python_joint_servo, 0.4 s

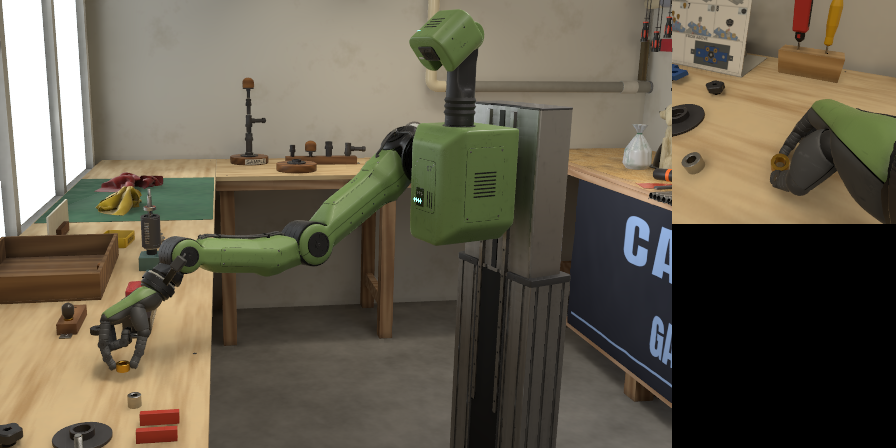R joints 55 -13 44 -54 33, 768 30 30, 13 47 -87, 96 -27 0, 10, tips 15 29 124, 16 65 125, 7 44 67, -10 41 60. Torso joints 659. Base. Camera 982 1304 565, -43 -87 -22, -90 44 1
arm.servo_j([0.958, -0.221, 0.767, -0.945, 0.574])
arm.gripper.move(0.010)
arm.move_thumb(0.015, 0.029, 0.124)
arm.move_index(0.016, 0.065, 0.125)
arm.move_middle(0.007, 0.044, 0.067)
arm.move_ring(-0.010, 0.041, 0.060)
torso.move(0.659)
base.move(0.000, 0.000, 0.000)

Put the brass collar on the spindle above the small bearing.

arm.servo_j([0.912, -0.134, 1.046, -1.167, 0.634])
arm.gripper.move(0.000)
arm.move_thumb(0.015, 0.033, 0.123)
arm.move_index(0.015, 0.061, 0.124)
